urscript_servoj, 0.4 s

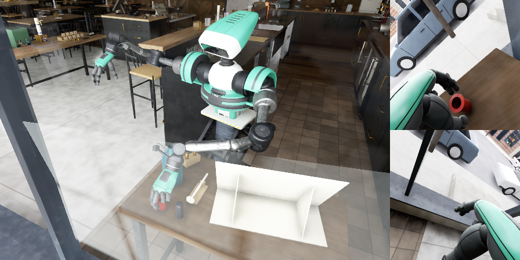R joints 28 88 10 102 87 -84 12, 461 -458 337, 0 0 -100, 100 0 0, 96, tips 15 -12 123, 24 105 124, 6 106 125, -10 40 66, -21 39 60. L joints 72 31 -72 77 37 -68 59, 656 146 42, 1 0 -100, -99 -17 -1, 49, tips 15 -15 124, 24 -79 126, 7 -79 125, -10 -40 66, -22 -39 59. Torso joints 238. Base. Camera 1124 704 802, -66 -55 -52, -65 76 2
servoj([0.4957, 1.5416, 0.1732, 1.7865, 1.5200, -1.4711, 0.2117]) # right
rq_move(0) # right
set_thumb([0.015, -0.012, 0.123]) # right
set_index([0.024, 0.105, 0.124]) # right
set_middle([0.006, 0.106, 0.125]) # right
set_ring([-0.010, 0.040, 0.066]) # right
set_little([-0.021, 0.039, 0.060]) # right
servoj([1.2643, 0.5425, -1.2618, 1.3525, 0.6433, -1.1827, 1.0348]) # left
rq_move(124) # left
set_thumb([0.015, -0.015, 0.124]) # left
set_index([0.024, -0.079, 0.126]) # left
set_middle([0.007, -0.079, 0.125]) # left
set_ring([-0.010, -0.040, 0.066]) # left
set_little([-0.022, -0.039, 0.059]) # left
set_torso([0.238])
set_base([0.000, 0.000, 0.0000])

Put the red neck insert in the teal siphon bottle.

set_middle([0.005, 0.106, 0.125]) # right
servoj([1.2582, 0.5422, -1.2631, 1.3502, 0.6379, -1.1761, 1.0373]) # left
rq_move(201) # left
set_thumb([0.015, -0.030, 0.124]) # left
set_index([0.024, -0.065, 0.126]) # left
set_middle([0.007, -0.064, 0.125]) # left
set_little([-0.021, -0.039, 0.059]) # left
set_base([0.000, 0.000, -0.0002])
